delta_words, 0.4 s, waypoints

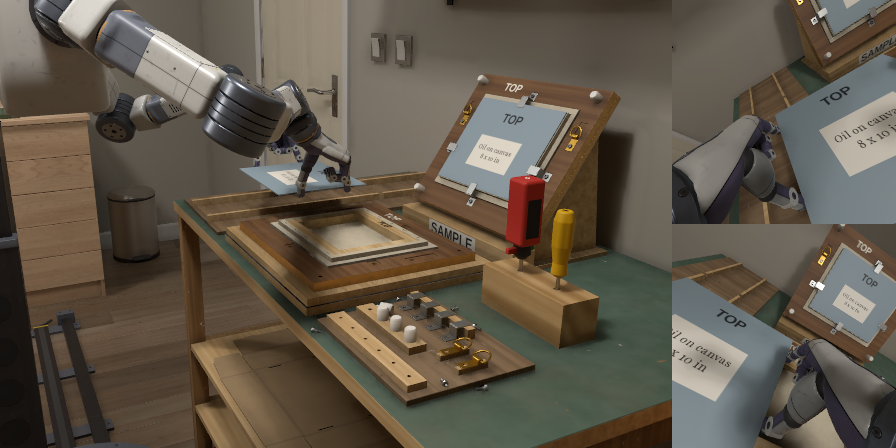R -22 373 1413, -7 99 16, 90 -1 44, 63, tips 15 -8 122, 15 97 126, 7 43 75, -10 40 66, -21 39 60. L -139 372 1649, 8 99 -15, -90 0 -44, 69, tips 13 9 122, 15 -107 123, 7 -43 75, -10 -40 66, -22 -39 60. Base. Camera 493, 0 30 95, 100 0 0

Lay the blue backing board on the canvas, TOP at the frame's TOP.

R left 1 away 2 tipaway 0 close 2t503500500i503497501m500500500r500500500l501500499 L right 1 near 2 tipaway 0 close 1t505499501i502496498m500500500r500500499l500500500 B500485500
